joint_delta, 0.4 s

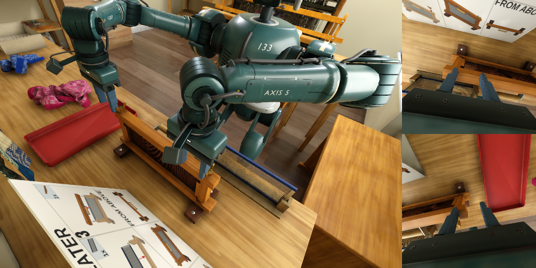R joints 108 34 -98 75 -76 96 -138, 544 -211 188, 0 -1 -100, -3 -100 1, 50. L joints 113 20 -109 69 114 -89 44, 551 117 188, 0 0 -100, -1 -100 0, 50. Torso joints 265. Base. Camera 752 252 537, -60 -37 -71, -60 79 9

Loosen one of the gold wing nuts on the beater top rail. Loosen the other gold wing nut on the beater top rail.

R508516506576508494562501 L531556483595505516528501 T498 B500500500
